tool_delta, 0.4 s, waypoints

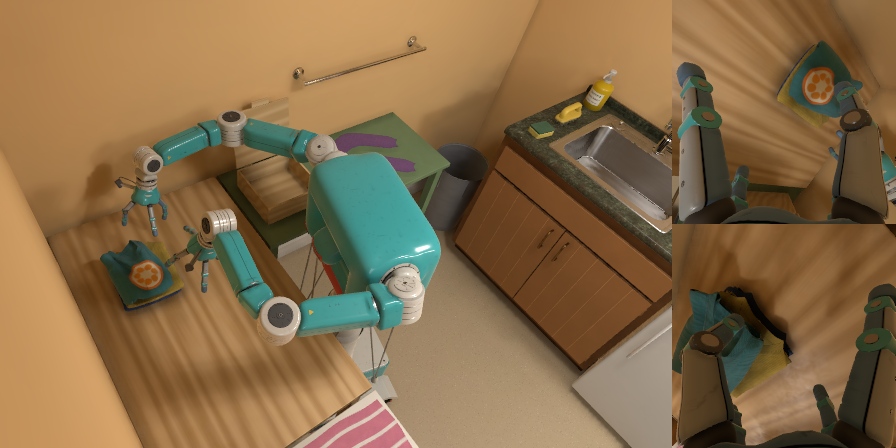R -435 1265 1027, -11 96 -28, 82 24 51, 109, tips 0 -62 123, 96 0 108, 0 61 124, -92 0 112. L -235 1162 813, -37 92 10, -84 -29 -46, 126, tips 0 73 123, 94 0 110, 0 -73 123, -96 0 108. Base. Camera 1374, 11 76 65, 99 -14 0

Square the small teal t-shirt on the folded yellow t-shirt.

R506505517500498500501t500500500i500500500m500500500r496500496 L500500500t500500500i503500498m500500500r500500500 B500500500
